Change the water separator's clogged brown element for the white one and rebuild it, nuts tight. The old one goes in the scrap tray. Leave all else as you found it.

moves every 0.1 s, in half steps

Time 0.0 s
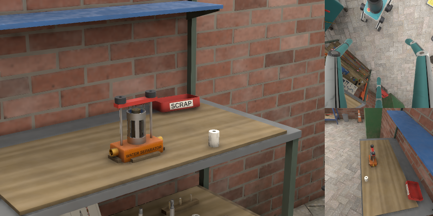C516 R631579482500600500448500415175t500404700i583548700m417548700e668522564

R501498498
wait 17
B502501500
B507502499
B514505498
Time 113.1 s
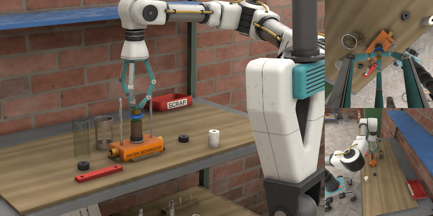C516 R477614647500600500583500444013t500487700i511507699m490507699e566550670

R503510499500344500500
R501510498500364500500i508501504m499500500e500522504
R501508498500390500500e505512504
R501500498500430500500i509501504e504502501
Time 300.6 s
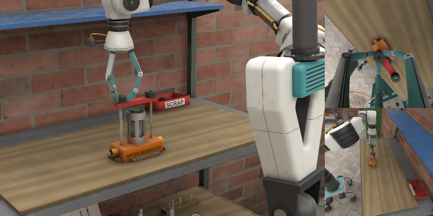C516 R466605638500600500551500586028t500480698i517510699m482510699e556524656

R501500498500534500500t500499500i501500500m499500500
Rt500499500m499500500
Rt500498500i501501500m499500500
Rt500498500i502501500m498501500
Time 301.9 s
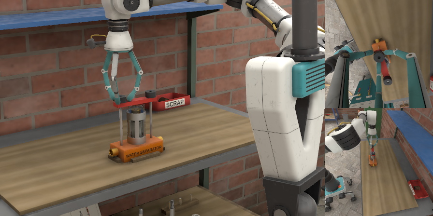C516 R466606638500600500506500600040t500474699i523513699m477513699e556528658

R501498498499344502500e500532515
R501498496500344500500
R501498498502344501500
R500498496502346501500e496532511
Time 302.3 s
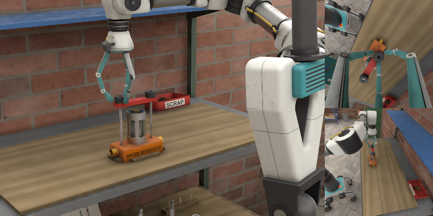C516 R466606638500600500428500569040t500474699i523513699m477513699e556533660

R500498496500346500500
R501498496500346500500
R500498496500344500500e498532510
R501498498500344500500
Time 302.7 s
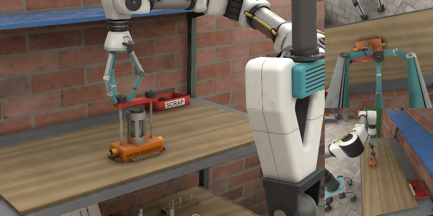C516 R466606638500600500400500490040t500474699i523513699m477513699e555538662

R501498498500344500500
R500498496500344500500e496528505
R499498497500344500500
R499498497502344501500e498522506
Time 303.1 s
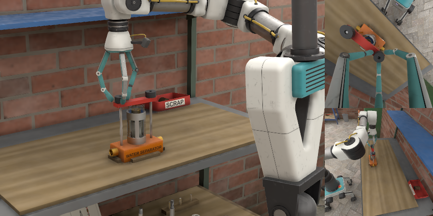C516 R466606638500600499443500418040t500474699i523513699m477513699e555542663

R501496496501344503500
R501498496501344503500e498524506
R501498496500346500500
R501498498500346500500e495520502
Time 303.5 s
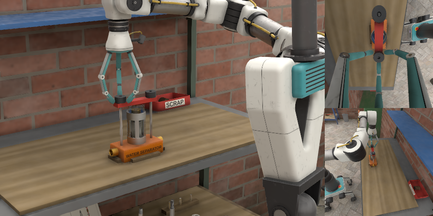C516 R466606638500600500526500403040t500474699i523513699m477513699e554546664

R500498496500344500500
R500498496500344500500
R500498496502344501500e495522502
R499498497502348501500
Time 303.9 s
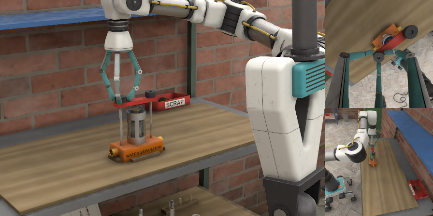C516 R466606638500600499590499457040t500474699i523513699m477513699e553549664

R501498498502368501500e499512502
R501498496500394500500t500502500i498499500m502499500
R501498496500432500500t500505500i494497500m507496500
R501498496i497498500m508495500
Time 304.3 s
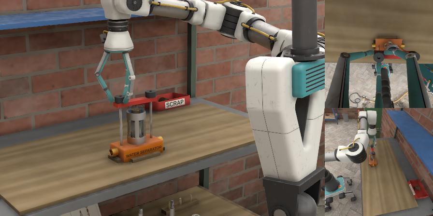C516 R466606638500600500598500520035t500476699i520512699m479512699e553551664

Rt500505500i497498500m504498500
Rt500501500i500500501m501500500
Rt500506498i492495498m509496497
Rt500511497i486492495m515492495
Rt500511496i485492494m516491494
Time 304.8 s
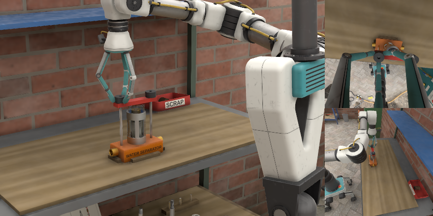C516 R466606638500600500597500526028t500480699i518510699m482510699e552551664

Rt500510497i486492495
Rm516492495
Rm516493495
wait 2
R501496498500526500500
R501496498500554500500
R501498498500594500500e506488500
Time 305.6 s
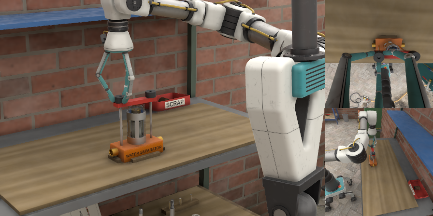C516 R466606638501600500600499510028t500480699i518509699m482510699e553551664

R501498498500624500500i485494495m515492495
R501496498500644500500t500510497i484494495m516491494
R501498496500652500500t500512497i482492494m518490494e504484500
R501498498500654500500t500509497i486494495m515492495
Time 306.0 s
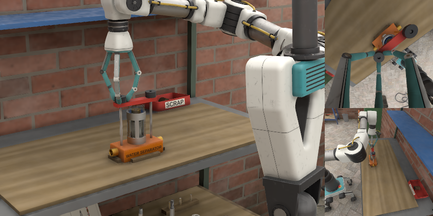C516 R466606638500600499578500437028t500480699i518510699m482510699e553549664

R501496496500656500500
R501496496501656498500i485494495e505480498
R501496496501656498500
R501498496501656498500
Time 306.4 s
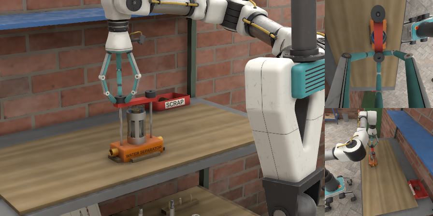C516 R466606638500600500502500400028t500480698i518510699m482510699e554545664

R501498496500656500500e503478497
R501498496500656500500
R501496496500656500500
R501498496500656500500e502476494
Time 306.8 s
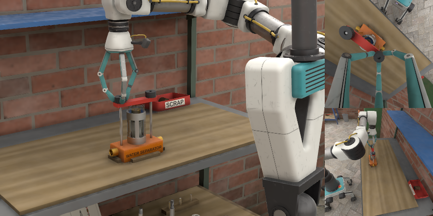C516 R466606638500600500425500434028t500480698i518510699m482510699e555542663

R500498496500656500500
R501496496500656500500e503472493
R500498496500654500500
R499496497500654500500e506472491
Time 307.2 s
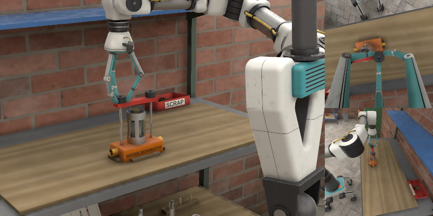C516 R466606638500600500401500514028t500480698i518510699m482510699e556537662

R499498497500656500500
R499496497498656499500e503468488
R501496498498656499500t500509498i484495495
R501498498500656500500
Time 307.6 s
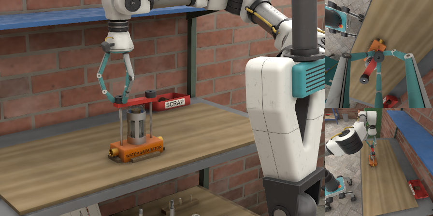C516 R466606638500600500446500584028t500480699i518510699m482510699e556532660

R501498496500656500500e501470487
R500498496500656500500
R501498498500652500500e500466483
R501498498500632500500
